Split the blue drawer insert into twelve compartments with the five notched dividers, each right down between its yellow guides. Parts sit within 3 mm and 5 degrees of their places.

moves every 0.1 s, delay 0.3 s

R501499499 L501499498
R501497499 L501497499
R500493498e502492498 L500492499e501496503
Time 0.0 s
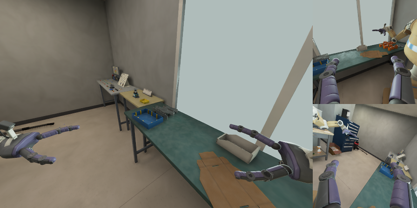C523 R557559306410507543538466586126t500426646i500574647e624591237 L421564319598507520520503402126t500575646i500426647e360571248 E508523

R500487498e503485495 L500487498e502491504
R501482498e503479495 L501482498e502486504
R501478498e503476497 L501477498e502482504
R500474499e504474499 L500473498e501480505
R500473499e504474500 L500473499e501480505
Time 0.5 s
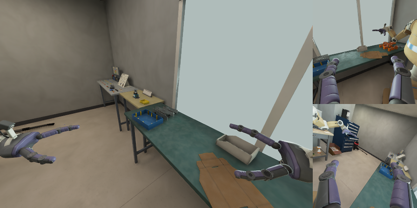C523 R557559306410507543538466586126t500426646i500574647e625590236 L421564320598507520520503402126t500575646i500426647e361572250 E508523

R501478498e502478499 L501477499e501481503
R501479498e501479499 L501479498e501481502
R501479499e501478499 L501479498e501481502
R500478499e501477499 L501478499e501480503
R501477499e501477499 L501477499e501479502
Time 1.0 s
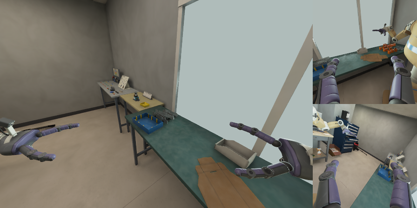C523 R557557307410507543538466586126t500426646i500574647e626588236 L421562320598507520520503402126t500575646i500426647e361573252 E508523

R501477498e501477499 L500477498e501479502
R500479498e501478499 L500478498e501480502
R500479498e501478499 L500478499e501480502
R501479499e501479499 L501479499e501480502
R501478499e501478499 L501478498e501480502
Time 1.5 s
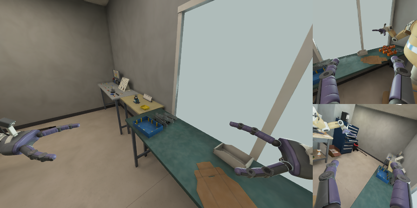C523 R557557307410507543538466586126t500426646i500574647e627587235 L421562320598507520520503402126t500575646i500426647e362574253 E508523

R501478499e501477499 L501478498e501480502
R500479498e501478498 L501479498e501480502
R500479498e501478498 L501478498e501480502
R501480498e501478498 L500479498e501480502
R501485498e501480496 L500484498e501482502
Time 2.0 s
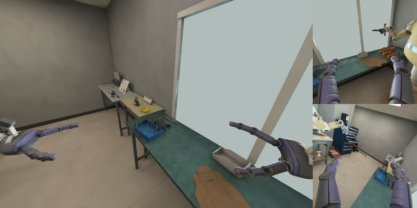C523 R557557307410507543538466586126t500426646i500574647e628588234 L421562320598507520520503402126t500575646i500426647e363576254 E508523

R501491499e501487497 L501491499e502490502
Re501494499
hold
R500498498 L500497498
hold
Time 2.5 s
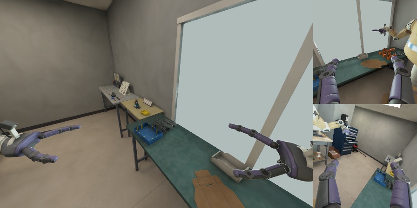C523 R557559308410507543538466586126t500426646i500574647e628586233 L421564321598507520520503402126t500575646i500426647e363576255 E508523

hold
hold
B502501500
B504501501
B507502502
B510503503
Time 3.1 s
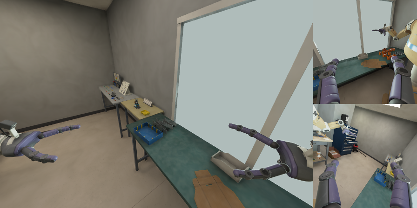C523 R557559307410507543538466586126t500426646i500574647e628586233 L421564320598507520520503402126t500575646i500426647e363576255 E508523

B513504503
L500499499 B515505503
B517506504
B520507505
B523508506
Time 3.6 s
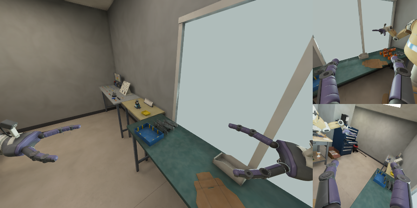C523 R557559308410507543538466586126t500426646i500574647e628586233 L421564321598507520520503402126t500575646i500426647e363576255 E508523

B525509506
B526509507
B529510507
B532511508
B533511508
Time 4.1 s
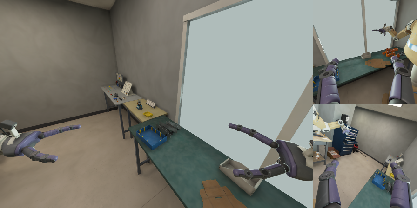C523 R557559308410507543538466586126t500426646i500574647e628586233 L421564321598507520520503402126t500575646i500426647e363576255 E508523

B535512509
B538513509
B540513510
B540514510
B543515511
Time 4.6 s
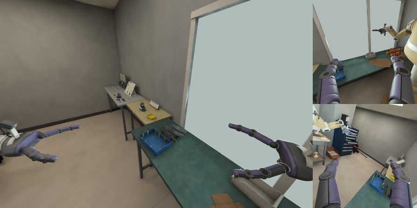C523 R557559308410507543538466586126t500426646i500574647e628586236 L421564321598507520520503402126t500575646i500426647e362576257 E508523

B544515511
B545515511
B546516511
B547516512
B548517512
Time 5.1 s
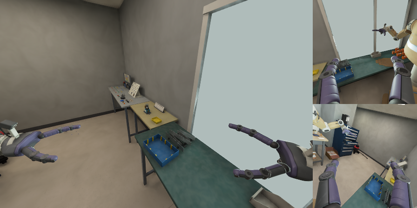C523 R557559308410507543538466586126t500426646i500574647e628586236 L421564321598507520520503402126t500575646i500426647e363576257 E508523

B549517512
B549517512
B549517512
B550517512
B551517513
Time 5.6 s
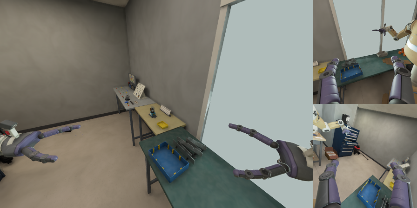C523 R557559308410507543538466586126t500426646i500574647e628586236 L421564321598507520520503402126t500575646i500426647e363576257 E508523

B549517513
B550517512
B550517512
B549517512
B548517512
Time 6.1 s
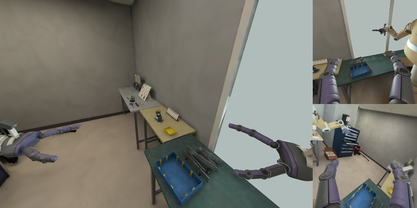C523 R557559307410507543538466586126t500426646i500574647e628586236 L421564320598507520520503402126t500575646i500426647e362576257 E508523

B548517512
B547516512
B546516512
B544515511
B543515510
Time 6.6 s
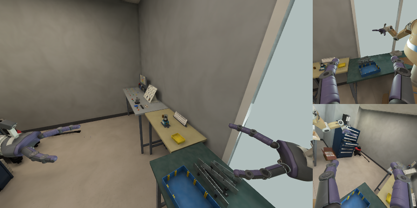C523 R557559307410507543538466586126t500426646i500574647e628586236 L421564320598507520520503402126t500575646i500426647e363576257 E508523

B543515510
B541514510
B540513510
B537513509
B537513509
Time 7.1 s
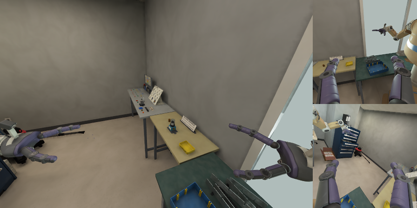C523 R557559307410507543538466586126t500426646i500574647e628586236 L421564320598507520520503402126t500575646i500426647e363576257 E508523

B534512509
B531510508
B530510507
B527509507
B525508506
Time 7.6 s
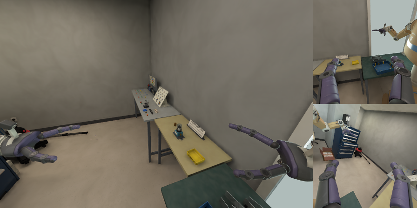C523 R557559307410507543538466586126t500426646i500574647e628586234 L421564320598507520520503402126t500575646i500426647e363576256 E508523

B523508506
B520507505
B517506504
B515505504
B513505503
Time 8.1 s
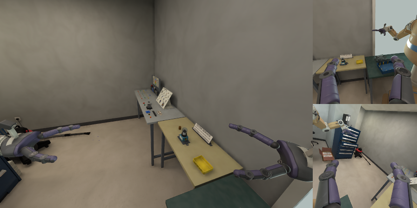C523 R557559307410507543538466586126t500426646i500574647e628586233 L421564320598507520520503402126t500575646i500426647e363576255 E508523

B510504502
B507502502
B505501502
hold
hold
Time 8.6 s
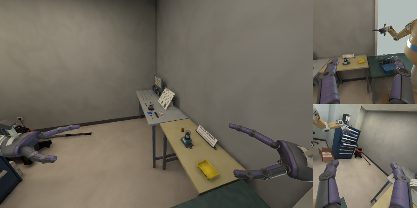C523 R557559307410507543538466586126t500426646i500574647e629586232 L421564320598507520520503402126t500575646i500426647e363576254 E508523

hold
hold
hold
hold
E488506
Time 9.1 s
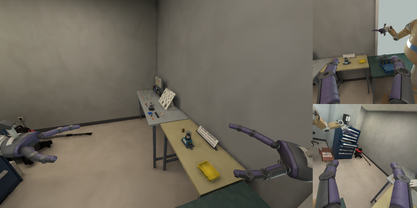C523 R557559307410507543538466586126t500426646i500574647e629586233 L421564320598507520520503402126t500575646i500426647e363576255 E508523

E463518
E430535
E399551
E373564
E359571
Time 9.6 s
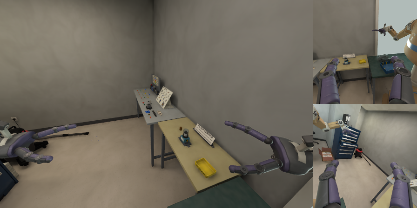C526 R550558312407507535531466589126t500426646i500574647e628585244 L413563314596507528528503404126t500575646i500426647e361575243 E503525

E356573
E365568
E387557
E418541
hold
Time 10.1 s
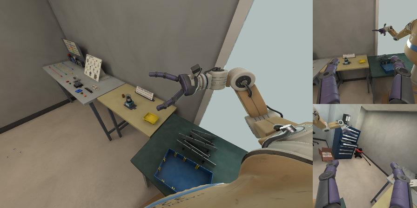C548 R475549328409507460460466585126t500426646i500574647e579577333 L377554233549507587587503451126t500575646i500426647e389567146 E458548

hold
hold
hold
hold
hold
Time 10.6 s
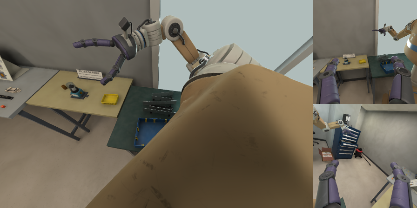C556 R449547319424507436438466570126t500426646i500574647e547574353 L381552201522507597597503477126t500575646i500426647e416564121 E442556

hold
Rt500498498i500494500
Rt500505501i500485503
Rt500522507i500466506
Rt500522507i500466504
Rt500522505i500467501
Rt500516502i500478497
Rt500513501i500484496
